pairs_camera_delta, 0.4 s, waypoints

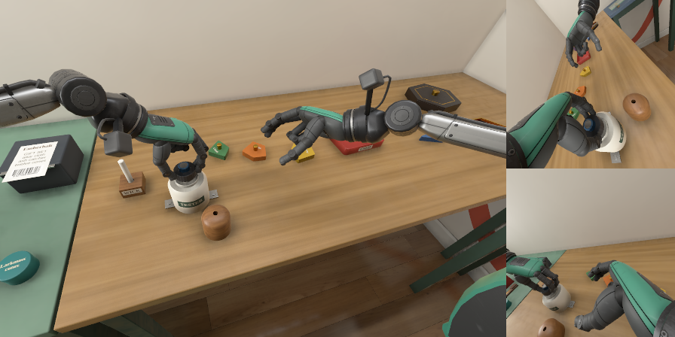R 48 -51 481, -80 56 22, -30 -69 65, 78, tips 15 0 124, 24 93 126, 7 93 125, -10 40 66, -22 39 59. L -141 3 483, -3 69 72, -83 39 -40, 37, tips 15 -21 124, 24 -72 125, 7 -74 125, -10 -40 58, -21 -39 53. Base. Head -17 39. Camera 1284, 4 -69 -73

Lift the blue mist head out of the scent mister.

R: position x=-1 y=+0 z=+0 rotation rx=+0.5 ry=+0.0 rz=+0.0 thumb thumb_x=+0 thumb_y=+0 thumb_z=+0 index index_x=+0 index_y=-1 index_z=+0 middle middle_x=-1 middle_y=+0 middle_z=+0 ring ring_x=+0 ring_y=+0 ring_z=+0 little little_x=+0 little_y=+0 little_z=-1 | L: position x=+0 y=-1 z=-1 rotation rx=+0.9 ry=-27.8 rz=-29.9 grip=-14 thumb thumb_x=+1 thumb_y=-12 thumb_z=-2 index index_x=-1 index_y=+6 index_z=-1 middle middle_x=-1 middle_y=+7 middle_z=-1 ring ring_x=+0 ring_y=-1 ring_z=-1 little little_x=+0 little_y=-1 little_z=-1 | base forward=+0 left=+0 turn_left=+0.0 | head pan=-0.8 tilt=-0.2
